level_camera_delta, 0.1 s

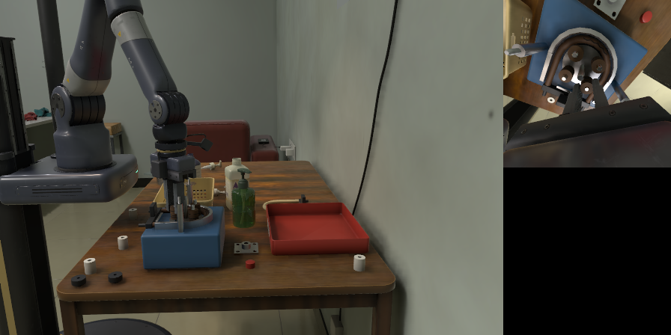R -181 289 866, 0 100 0, 72 0 -69, 22. Base. Camera 414, 0 23 97, 100 2 0

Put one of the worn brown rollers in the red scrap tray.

R500465500500500500478 B500500500
